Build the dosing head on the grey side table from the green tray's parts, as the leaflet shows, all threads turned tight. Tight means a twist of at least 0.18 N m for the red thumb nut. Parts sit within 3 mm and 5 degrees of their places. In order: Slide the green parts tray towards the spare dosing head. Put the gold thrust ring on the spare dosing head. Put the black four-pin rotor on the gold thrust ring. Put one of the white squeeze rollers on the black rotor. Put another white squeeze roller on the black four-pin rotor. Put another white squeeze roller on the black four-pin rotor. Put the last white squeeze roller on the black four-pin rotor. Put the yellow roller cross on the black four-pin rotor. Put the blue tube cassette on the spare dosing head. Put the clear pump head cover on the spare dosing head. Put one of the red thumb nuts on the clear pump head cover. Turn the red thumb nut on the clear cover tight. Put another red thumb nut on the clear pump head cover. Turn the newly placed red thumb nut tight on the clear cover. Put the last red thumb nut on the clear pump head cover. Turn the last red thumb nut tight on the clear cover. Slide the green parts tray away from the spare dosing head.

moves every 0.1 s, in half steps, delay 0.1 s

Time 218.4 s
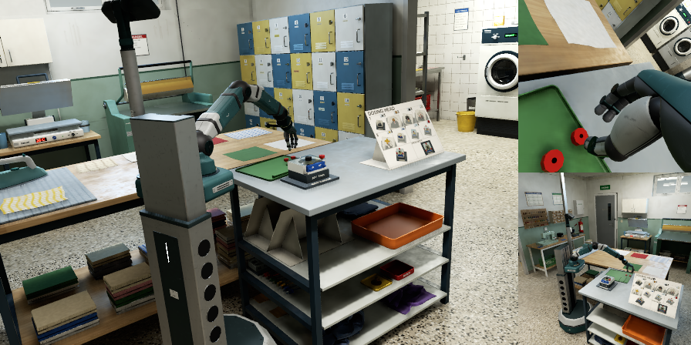C516 R531632808507600501547496588032t515523624i524570625m507570625e475544712

R486502502492472480500
R486502502492472480500
R488500500492472480500
R488500500492474480500
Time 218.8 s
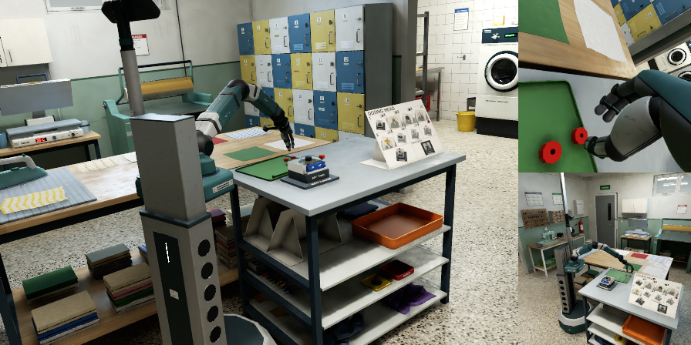C516 R529633808521598498527496596032t515523624i524570625m507570625e473542712

R490502500494476482500
R490502500494480486500
R492502500494484488500
R494500502496488490500
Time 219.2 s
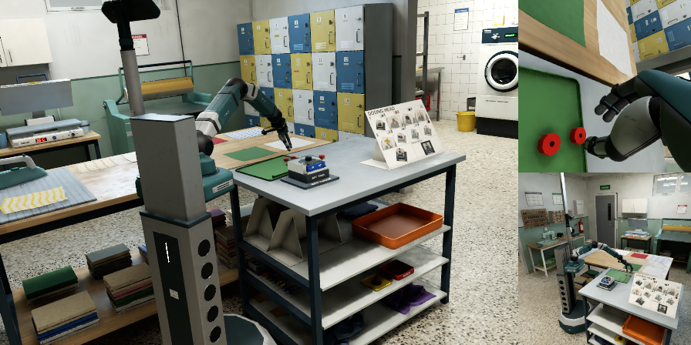C516 R528633808534594498510498599032t515523624i524570625m507570625e472541712

R496500500498492494500
hold
hold
R500500500500500500500
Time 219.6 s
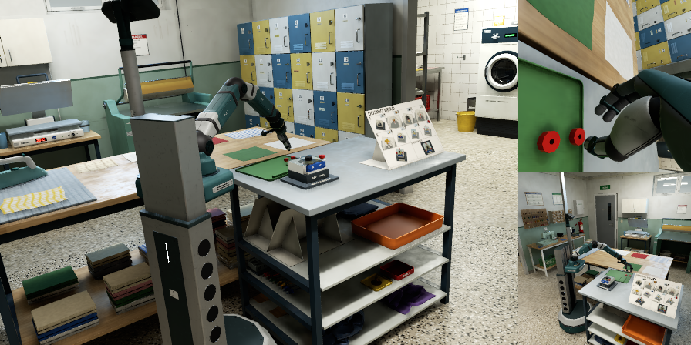C516 R527633808539592499503500600032t515523624i524570625m507570625e471541712

hold
R502504500
R510516498
R518530498500502500500
R520536498
R516536500500502500500
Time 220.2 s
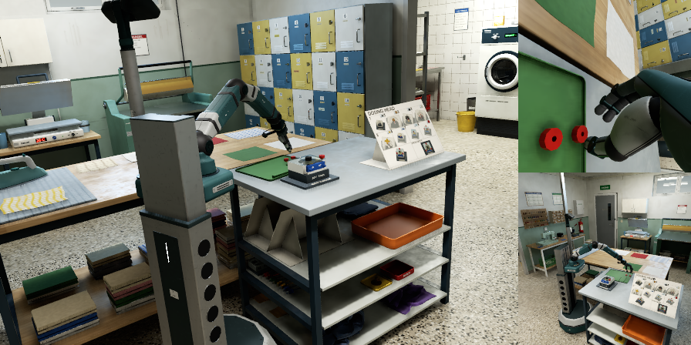C516 R529636808539592498504500600032t515523624i524570625m507570625e472543713

R510534500
R506530500
R504522498
R502516498
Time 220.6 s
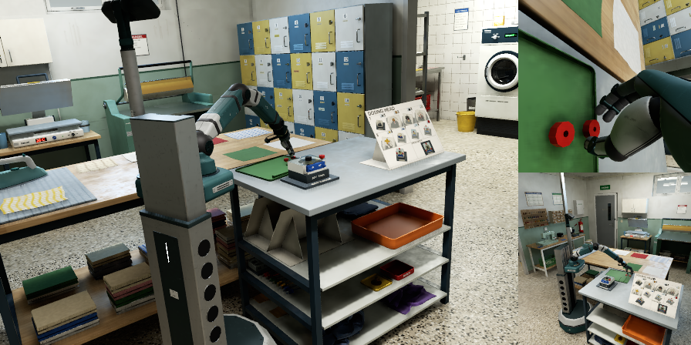C516 R531643808539592498505500600032t515523624i524570625m507570625e474548715

R500510500
hold
hold
R500502498500500500500
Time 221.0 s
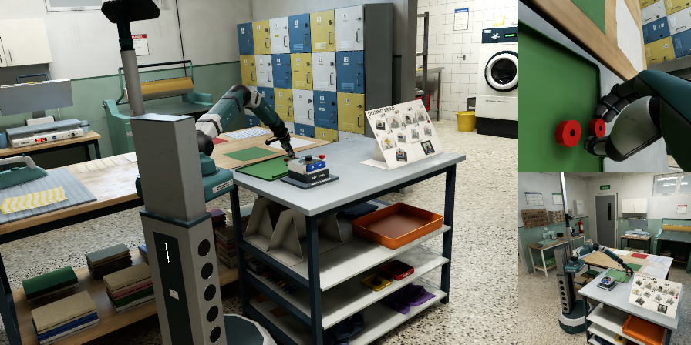C516 R531645808539592498505500600032t515523624i524570625m507570625e475549715

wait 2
R500502500
hold
Rt500504500i500495500m500496500
hold
Rt500504500i500495500m500496500
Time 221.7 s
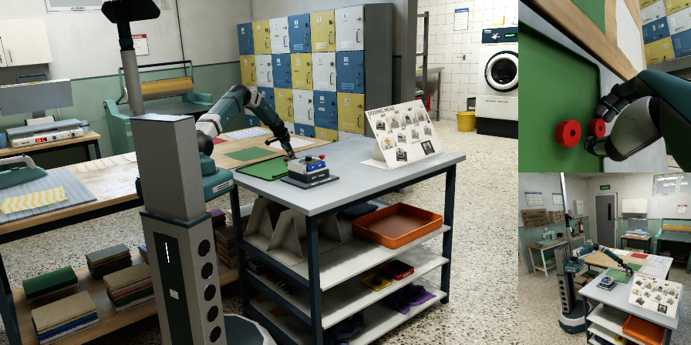C516 R531645808539592498505500600030t515524624i524569625m507569625e475549715

Rt500504500i500494500m500496500
Rm500496500
Rt500504500i500494500m500495500
Rt500499500i500494500m500501500
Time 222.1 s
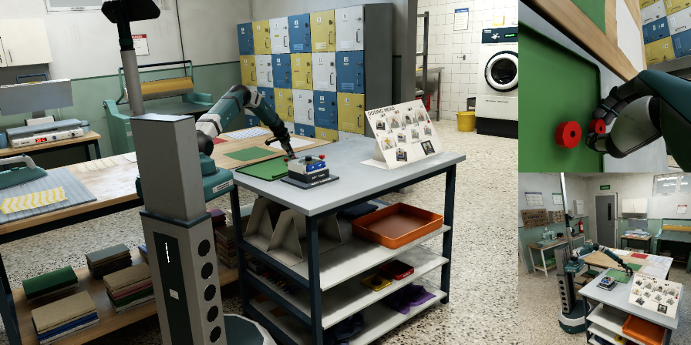C516 R531645808539592498505500600020t515528624i524562626m507564625e475549715

Ri500494500
Rt500504499i500499499m500498499
Rt501510498i499498499m500495499
Rt502514497i499497498m499493498
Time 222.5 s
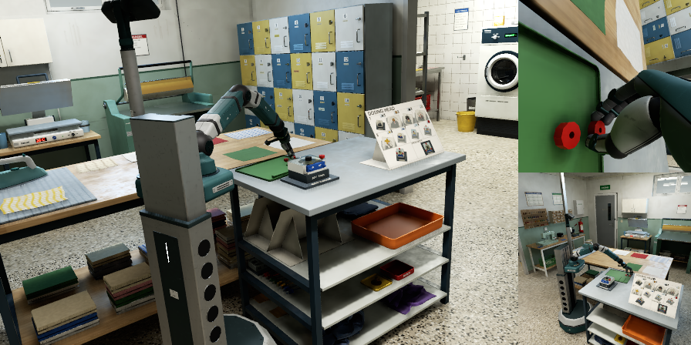C516 R531645808539592498505500600020t515527624i524558626m507565625e475549715

Ri499496498
Rt501511497i499495498
hold
Rt500507498i499497499m500496498
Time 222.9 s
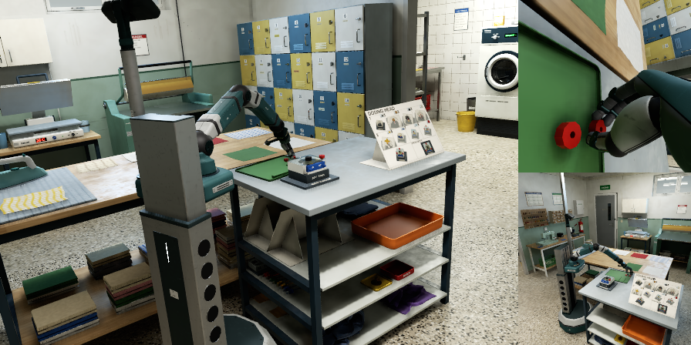C516 R531645808539592498505500600017t515530624i524559625m506563625e475549715

hold
hold
R500486498m500496499
R502470494
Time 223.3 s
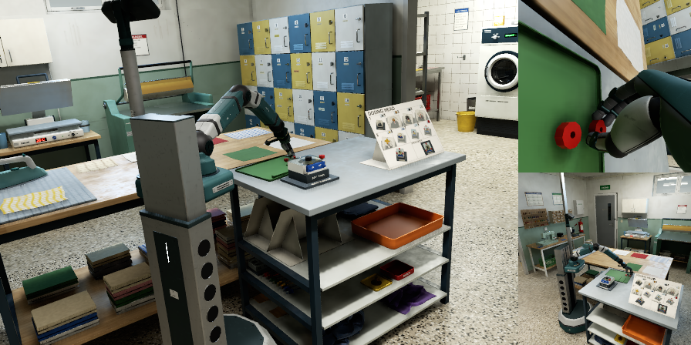C516 R531645808539592498505500600017t515529624i523559625m506563625e475549715

R508460476500504500500
R514458454500506500500
R520460428500508500500
R523462412500510500500
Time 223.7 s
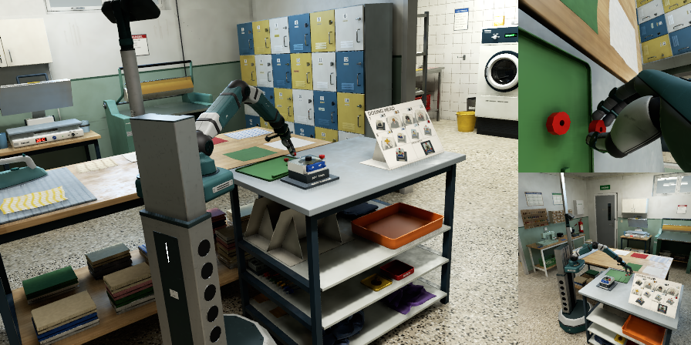C516 R533638803539592497507500600017t515529624i523559625m506563625e474542711

R523466400500512500500
R521470396498514502500t499508498i500496499m500495498
R517470394498514502500t499510498
R515470394500514500500i500495499m500494498
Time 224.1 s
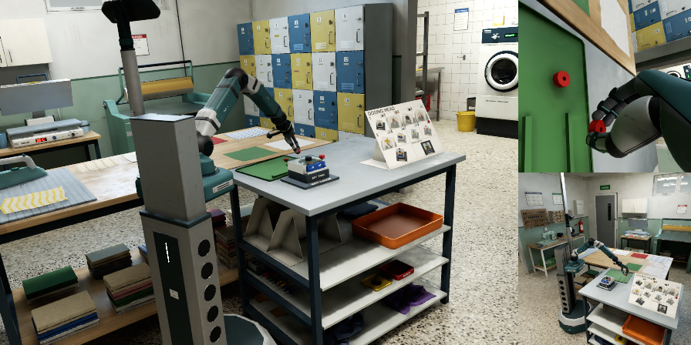C516 R537631783539592494515500599017t515529624i523559625m506563625e474529700

R511470392500514500500
R507470390498514500500
R503470392498514500500t501511497
R499470394498514500500
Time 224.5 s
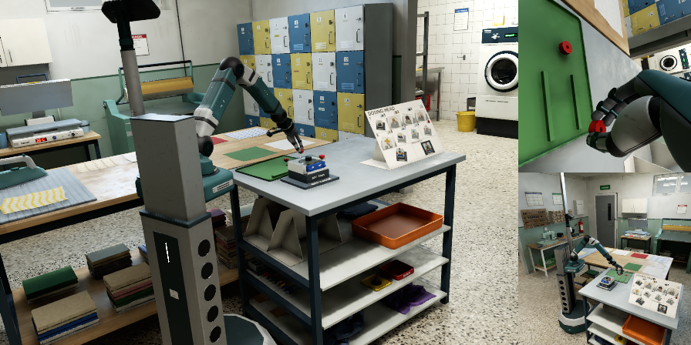C516 R539625761538592491525499597017t514529624i524558625m506563625e470518688

R497472398498514500500
R495474406498512500500
R493480418498512502500
R492488432498510502500
